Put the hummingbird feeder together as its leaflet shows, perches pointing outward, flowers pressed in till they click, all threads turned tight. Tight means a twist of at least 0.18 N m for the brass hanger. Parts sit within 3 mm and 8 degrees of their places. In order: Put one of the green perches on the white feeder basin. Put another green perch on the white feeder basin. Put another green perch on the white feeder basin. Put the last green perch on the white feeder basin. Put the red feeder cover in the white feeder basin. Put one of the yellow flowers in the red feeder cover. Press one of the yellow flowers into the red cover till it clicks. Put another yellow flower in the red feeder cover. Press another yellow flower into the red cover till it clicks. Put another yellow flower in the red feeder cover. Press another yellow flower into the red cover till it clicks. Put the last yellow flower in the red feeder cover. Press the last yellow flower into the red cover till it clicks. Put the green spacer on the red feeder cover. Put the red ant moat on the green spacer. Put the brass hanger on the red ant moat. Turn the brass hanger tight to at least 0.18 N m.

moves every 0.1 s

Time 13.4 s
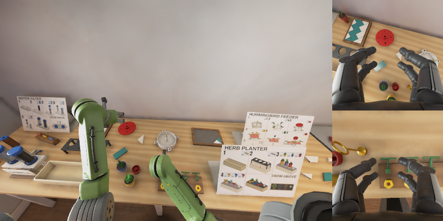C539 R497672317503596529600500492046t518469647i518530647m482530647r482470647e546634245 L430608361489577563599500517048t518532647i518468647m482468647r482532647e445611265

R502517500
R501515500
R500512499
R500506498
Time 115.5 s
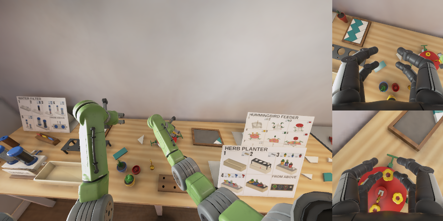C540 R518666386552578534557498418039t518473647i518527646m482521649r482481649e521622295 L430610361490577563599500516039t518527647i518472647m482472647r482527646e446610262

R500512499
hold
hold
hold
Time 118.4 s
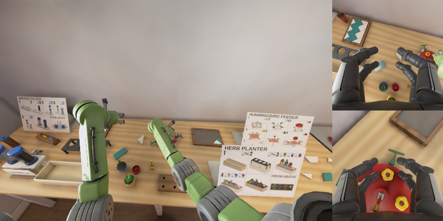C539 R517674387551578536558499418039t518473647i518527646m482532651r482474649e520623296 L430609361490577563599500516039t518527647i518472647m482472647r482527646e445610263

Rr500502500
Rr500497500
R501500499t500501500i500499500m500496495r500498498
R501495499t500500499i500501500m500497494r500498498
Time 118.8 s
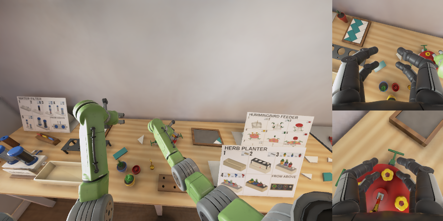C539 R517674386551578535558499419038t518473647i518527646m482526649r482474648e520623295 L430610362490577563599500516039t518527647i518472647m482472647r482527646e445610263

R499489501i500501500m500499494
R493489508t500499500m500502499
R488493514 L501499498
R489499513
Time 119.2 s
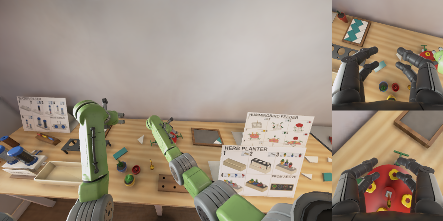C540 R513671391551578536558499418040t518472647i518528646m482527646r482473647e518619299 L430609361490577563599500516039t518527647i518472647m482472647r482527646e445610263

R494504508i500499500
R498508502
R500508499
R501511498
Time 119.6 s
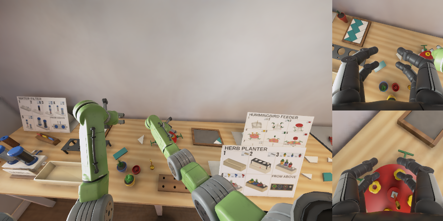C539 R512673393551578536558499419039t518472647i518527646m482529646r482473647e516615303 L430609362490577563599500516039t518527647i518472647m482472647r482527646e445610263

R501513498m500498501
hold
hold
R502506497m500497502
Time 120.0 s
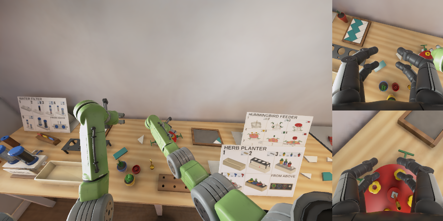C539 R512673394552578536558499419039t518472647i518527646m482529645r482473647e515614304 L430610362490577563599500516039t518527647i518472647m482472647r482527646e445610264

R502500497
R502496498m500497502
R502492498
R501492498
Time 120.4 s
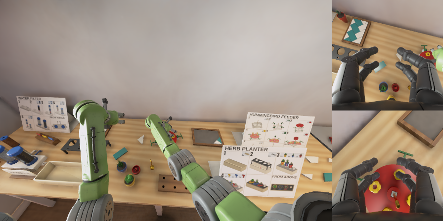C540 R512671392551578536558499419039t518472647i518527646m482526648r482473647e516616301 L430610361490577563599500516039t518527647i518472647m482472647r482527646e445610262

Rm500501500
Rm500502499
hold
hold
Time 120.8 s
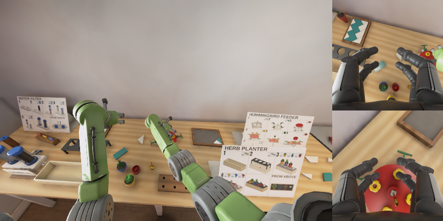C540 R512670392551578536558499418039t518472647i518527646m482527647r482473647e516616301 L430609361490577563599500516039t518527647i518472647m482472647r482527646e445610263

hold
R502499499
hold
hold
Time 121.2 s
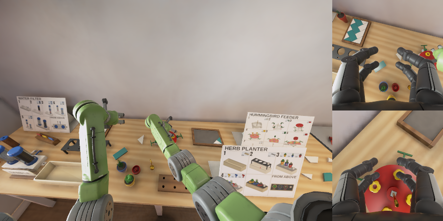C540 R513670392551578536558499418039t518472647i518527646m482528647r482473647e517616301 L430610361490577563599500516039t518527647i518472647m482472647r482527646e445610263

hold
hold
R502492499t500498500i500503500m500502500r500497500
R504483498
R510474494
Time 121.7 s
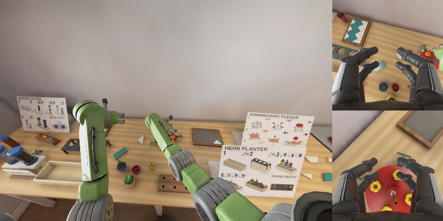C540 R513667392551578536558500419042t518471647i518529646m482529647r482471647e517616301 L430610361490577563599500516039t518527647i518472647m482472647r482527646e445610263

R517469489500499500500
R525465485500498499500
R531462482500498499500
R533461481500498499500
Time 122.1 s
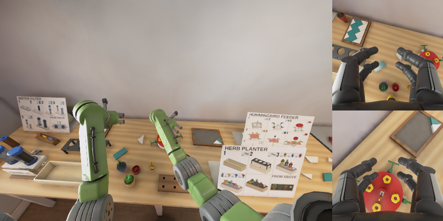C540 R522652386550578538561500420044t518470647i518530646m482530647r482470647e523621294 L430610361490577563599500516039t518527647i518472647m482472647r482527646e445610263

R533462481500497499500
R533462481500497499500
R533461481500497499500
R534461481500498499500
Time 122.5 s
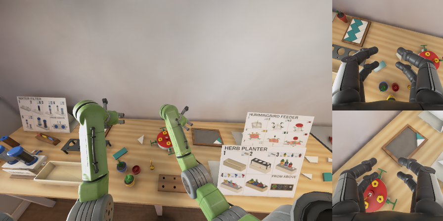C540 R536636379548577542565501424044t518470647i518530647m482530647r482470647e530622288 L430610361490577563599500516039t518527647i518472647m482472647r482527646e445610263

R534461480499498498500
R533462480499497498500
R533462481500497499500
R532464482500497499500e512490497
